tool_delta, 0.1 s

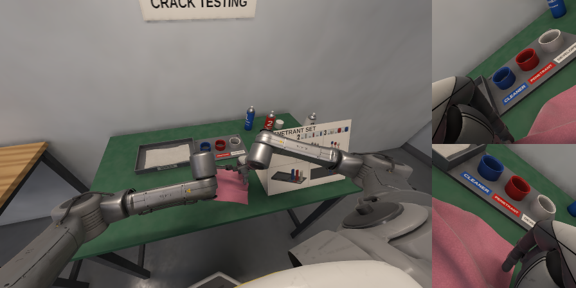R 122 632 427, 3 99 -16, -18 17 97, 32, tips 13 17 134, 16 85 135, 6 47 80, -11 43 71. L -44 580 416, -1 100 3, 17 3 -98, 0, tips 17 -40 136, 18 -55 135, 7 -49 68, -11 -47 60. Base. Head -22 44. Camera 684, 0 70 72, 100 0 0

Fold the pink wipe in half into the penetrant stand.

R501499501500500501495t501506500i500496500m500500500r500500500 L500500500t505463482i507534480m500500500r500500500 B500500500
